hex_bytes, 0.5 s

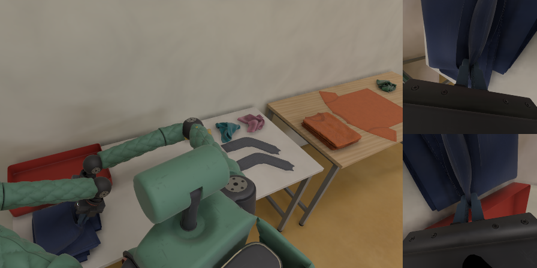R -502 1092 767, -45 86 -25, -75 -51 -41, 8. L -435 1093 643, -45 86 -25, 75 52 42, 8. Base. Camera 1990, 6 65 76, 100 -9 0

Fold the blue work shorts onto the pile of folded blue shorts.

7FD6578EE70D8047FBF328019AE8F48F68047F6F45800800800
